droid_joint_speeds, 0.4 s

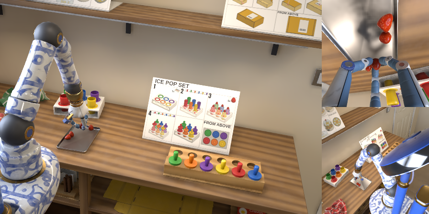R joints 8 32 6 122 -16 11 -36, 511 -20 44, 27 -1 -96, 65 74 17, 18, tips 0 -15 146, 15 9 146, -16 9 146. Torso joints 582. Base. Camera -800 -649 957, 86 17 -48, 23 -97 8

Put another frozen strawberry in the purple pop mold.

[0.02, 0.11, 0.16, -0.74, 0.08, 0.64, -0.05, 0.98, 0.000, 0.000, 0.000, 0.000, 0.000, 0.000, 0.000, 0.000, 0.000, 0.000, 0.000, 0.000, 0.000]
